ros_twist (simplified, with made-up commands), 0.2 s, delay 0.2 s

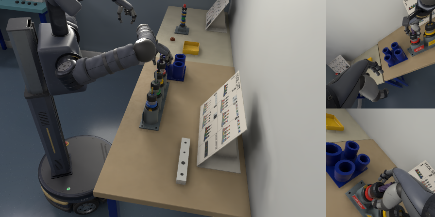R 549 -9 175, -1 -1 -100, 99 -16 -1, 57, tips 15 11 124, 24 83 126, 7 83 125, -10 39 65, -22 39 59. L 420 299 302, 0 0 -100, -96 26 0, 46, tips 15 -16 124, 24 -77 125, 6 -78 125, -10 -40 66, -21 -39 59. Base. Camera 108 -1230 937, 28 71 -65, 95 -31 6

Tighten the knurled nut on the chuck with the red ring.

right_twist: {linear: {x: 0.001, y: -0.001, z: -0.002}, angular: {x: 0.01, y: 0.01, z: 1.73}}
right_gripper: {position: 0.057}
right_thumb: {thumb_x: 0.000, thumb_y: 0.000, thumb_z: 0.000}
right_index: {index_x: 0.000, index_y: 0.000, index_z: 0.000}
right_middle: {middle_x: 0.000, middle_y: 0.000, middle_z: 0.000}
right_ring: {ring_x: 0.000, ring_y: 0.000, ring_z: 0.000}
right_little: {little_x: 0.000, little_y: 0.000, little_z: 0.000}
left_twist: {linear: {x: 0.000, y: 0.000, z: 0.000}, angular: {x: 0.00, y: 0.00, z: 0.00}}
left_gripper: {position: 0.047}
left_thumb: {thumb_x: 0.000, thumb_y: 0.000, thumb_z: 0.000}
left_index: {index_x: 0.000, index_y: 0.000, index_z: 0.000}
left_middle: {middle_x: 0.000, middle_y: 0.000, middle_z: 0.000}
left_ring: {ring_x: 0.000, ring_y: 0.000, ring_z: 0.000}
left_little: {little_x: 0.000, little_y: 0.000, little_z: 0.000}
cmd_vel: {linear: {x: 0.000, y: 0.000}, angular: {z: 0.00}}
